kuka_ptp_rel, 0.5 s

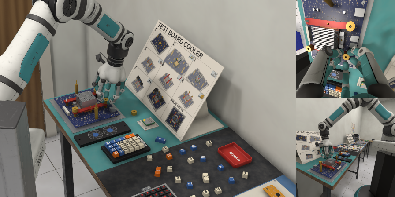R joints 29 45 87 11 57 70, 574 -243 58, -6 21 -98, -27 -94 -19, 27, tips 0 -22 146, 20 -6 146, 13 17 147, -13 18 147, -21 -6 147. Torso joints 708. Base. Camera -953 -409 1085, 83 1 -56, 3 -100 4

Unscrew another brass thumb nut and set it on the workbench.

PTP_REL {A1 -0.03, A2 0.07, A3 0.29, A4 0.05, A5 -0.69, A6 27.25}
GRIP(27.1)
